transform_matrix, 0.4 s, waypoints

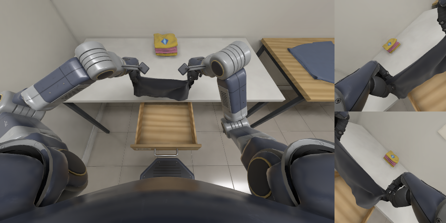R 478 -108 1040, 14 2 -99, 97 20 14, 0, tips 16 44 123, 21 56 126, 5 53 125, -13 47 122, -27 49 109. L 477 135 1041, 14 -2 -99, -98 14 -14, 0, tips 14 -36 125, 22 -49 125, 2 -47 125, -12 -47 121, -28 -86 110. Base. Head 0 60. Camera 100 0 1405, 50 0 -87, 0 -100 0
right matrix: -0.202 0.970 0.136 0.478 0.979 0.200 0.023 -0.108 -0.005 0.138 -0.990 1.040; gripper: 0.000; thumb: 0.016 0.044 0.123; index: 0.021 0.056 0.126; middle: 0.005 0.053 0.125; ring: -0.013 0.047 0.122; little: -0.027 0.049 0.109
left matrix: -0.138 -0.980 0.140 0.477 -0.990 0.136 -0.021 0.135 0.001 -0.142 -0.990 1.041; gripper: 0.000; thumb: 0.014 -0.036 0.125; index: 0.022 -0.049 0.125; middle: 0.002 -0.047 0.125; ring: -0.012 -0.047 0.121; little: -0.028 -0.086 0.110
base: 0.000 0.000 0.000
head: -0.002 1.048

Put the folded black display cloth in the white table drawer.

right matrix: -0.201 0.970 0.136 0.477 0.980 0.200 0.022 -0.108 -0.005 0.138 -0.990 0.988; gripper: 0.001; thumb: 0.019 0.072 0.107; index: 0.019 0.034 0.117; middle: 0.004 0.045 0.120
left matrix: -0.140 -0.980 0.139 0.477 -0.990 0.139 -0.023 0.135 0.003 -0.141 -0.990 0.988; thumb: 0.020 -0.072 0.107; index: 0.018 -0.028 0.115; middle: 0.005 -0.037 0.120
head: 0.000 1.046
